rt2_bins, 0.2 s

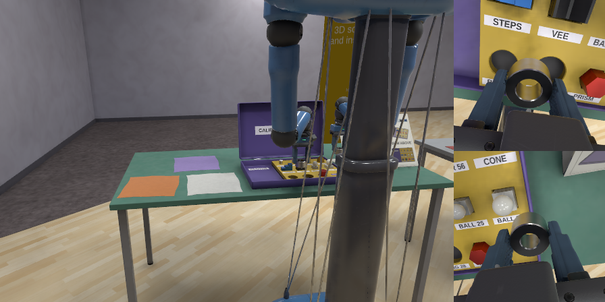R 451 -217 136, 0 1 -100, 0 -100 -1, 44. L 388 8 107, 0 0 -100, -1 -100 0, 51. Base. Camera -1000 574 594, 95 -14 -29, -15 -99 -1

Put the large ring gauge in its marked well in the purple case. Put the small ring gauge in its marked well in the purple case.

0 128 128 128 128 128 128 164 121 109 125 128 128 128 142 128 128 128
